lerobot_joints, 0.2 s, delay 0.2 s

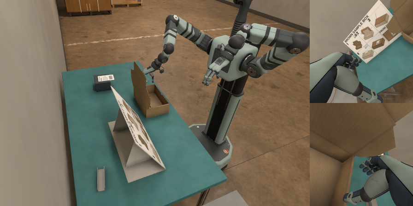R joints 128 28 41 107 64 13 18, 539 -261 121, 1 0 -100, 80 -59 1, 67, tips 12 -1 104, 18 79 105, 3 79 105, -10 79 102. L joints 161 38 57 115 69 -19 -18, 457 191 352, 0 0 -100, -100 0 0, 81, tips 13 10 103, 18 -89 104, 3 -89 105, -11 -90 102. Torso joints 755. Base. Camera 1181 697 854, -47 -62 -63, -82 57 5
{"right_j1.pos": 127.6, "right_j2.pos": 28.3, "right_j3.pos": 40.7, "right_j4.pos": 107.1, "right_j5.pos": 64.1, "right_j6.pos": 12.9, "right_j7.pos": 17.6, "right_grip.pos": 83, "right_thumb_x.pos": 12.3, "right_thumb_y.pos": -0.6, "right_thumb_z.pos": 104.2, "right_index_x.pos": 18.1, "right_index_y.pos": 79.0, "right_index_z.pos": 105.2, "right_middle_x.pos": 3.4, "right_middle_y.pos": 78.6, "right_middle_z.pos": 105.1, "right_ring_x.pos": -10.2, "right_ring_y.pos": 79.1, "right_ring_z.pos": 101.9, "left_j1.pos": 160.5, "left_j2.pos": 38.4, "left_j3.pos": 56.8, "left_j4.pos": 114.5, "left_j5.pos": 69.3, "left_j6.pos": -18.8, "left_j7.pos": -18.0, "left_grip.pos": 100, "left_thumb_x.pos": 12.6, "left_thumb_y.pos": 10.3, "left_thumb_z.pos": 103.3, "left_index_x.pos": 17.8, "left_index_y.pos": -89.0, "left_index_z.pos": 104.3, "left_middle_x.pos": 3.4, "left_middle_y.pos": -89.5, "left_middle_z.pos": 105.3, "left_ring_x.pos": -10.6, "left_ring_y.pos": -90.1, "left_ring_z.pos": 102.1, "t1.pos": 754.5, "forward.pos": 0.0, "left.pos": 0.0, "turn_left.pos": 0.0}

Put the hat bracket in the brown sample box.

{"right_j1.pos": 128.2, "right_j2.pos": 32.8, "right_j3.pos": 35.1, "right_j4.pos": 107.7, "right_j5.pos": 69.2, "right_j6.pos": 11.8, "right_j7.pos": 28.9, "right_grip.pos": 83, "right_thumb_x.pos": 12.4, "right_thumb_y.pos": -0.6, "right_thumb_z.pos": 104.2, "right_index_x.pos": 18.1, "right_index_y.pos": 79.4, "right_index_z.pos": 105.2, "right_middle_x.pos": 3.4, "right_middle_y.pos": 78.8, "right_middle_z.pos": 105.1, "right_ring_x.pos": -10.1, "right_ring_y.pos": 79.4, "right_ring_z.pos": 101.9, "left_j1.pos": 160.5, "left_j2.pos": 38.4, "left_j3.pos": 56.8, "left_j4.pos": 114.6, "left_j5.pos": 69.3, "left_j6.pos": -18.7, "left_j7.pos": -17.9, "left_grip.pos": 100, "left_thumb_x.pos": 12.6, "left_thumb_y.pos": 10.3, "left_thumb_z.pos": 103.3, "left_index_x.pos": 17.8, "left_index_y.pos": -89.0, "left_index_z.pos": 104.3, "left_middle_x.pos": 3.4, "left_middle_y.pos": -89.5, "left_middle_z.pos": 105.3, "left_ring_x.pos": -10.6, "left_ring_y.pos": -90.1, "left_ring_z.pos": 102.1, "t1.pos": 755.3, "forward.pos": 0.0, "left.pos": 0.0, "turn_left.pos": 0.0}
